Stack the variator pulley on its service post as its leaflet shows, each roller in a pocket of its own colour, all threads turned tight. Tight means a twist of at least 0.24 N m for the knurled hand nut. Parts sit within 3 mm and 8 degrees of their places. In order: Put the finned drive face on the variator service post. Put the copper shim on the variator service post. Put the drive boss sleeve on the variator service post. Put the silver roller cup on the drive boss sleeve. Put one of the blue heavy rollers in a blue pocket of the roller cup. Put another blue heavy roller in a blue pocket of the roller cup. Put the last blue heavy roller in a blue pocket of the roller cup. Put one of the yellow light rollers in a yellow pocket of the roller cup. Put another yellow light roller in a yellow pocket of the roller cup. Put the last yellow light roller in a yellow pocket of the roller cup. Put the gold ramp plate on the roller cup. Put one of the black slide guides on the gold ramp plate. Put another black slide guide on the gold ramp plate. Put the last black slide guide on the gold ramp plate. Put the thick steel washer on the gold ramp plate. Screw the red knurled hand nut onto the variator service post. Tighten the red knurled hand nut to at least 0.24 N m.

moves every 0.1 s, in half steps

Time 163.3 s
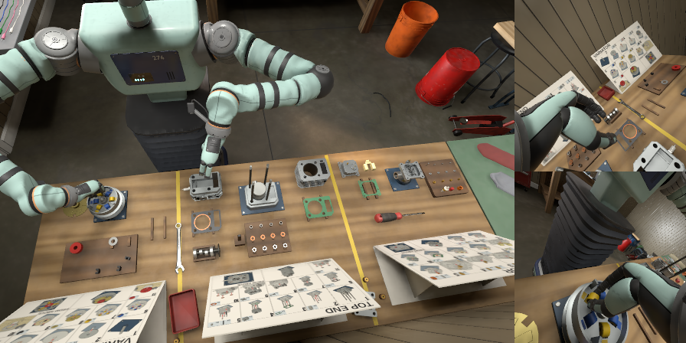C564 R374720336491599511577500563003t512528604i513549606m506538553e318633354 L471670339474597501503500600030t513482605i518439605m504440605e550639393

R500506503
R501502502498500501500
hold
hold
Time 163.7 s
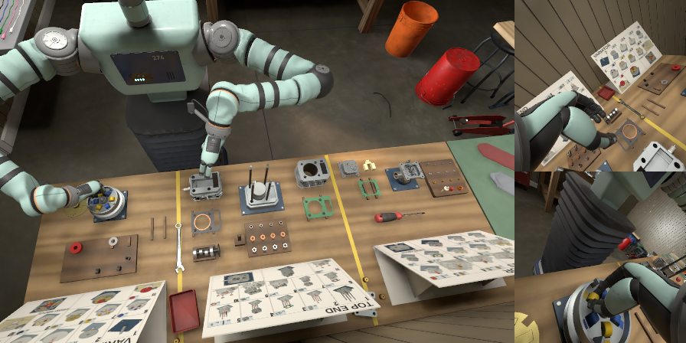C564 R374721336491599511578500563003t512528604i513549606m506538553e319634353 L471669339474597501503500600030t513482605i518439605m504440605e550639393

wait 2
Rt501507498i501492498
Rt501500500i500499500
Rt500499500i500501500
Rt500498500i500501500
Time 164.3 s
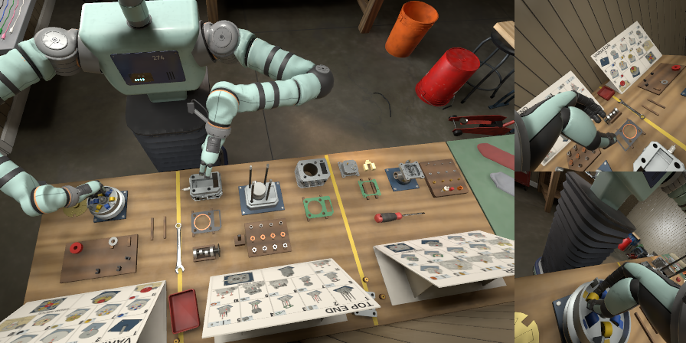C564 R374721336491599511578500563005t513526605i513550606m506538553e319634353 L471669339474597501503500600030t513482605i518439605m504440605e550639393

Rt500498500i500502500
Rt500498500i500503500
Rt500497500
Rt500499500i500504499m500500502
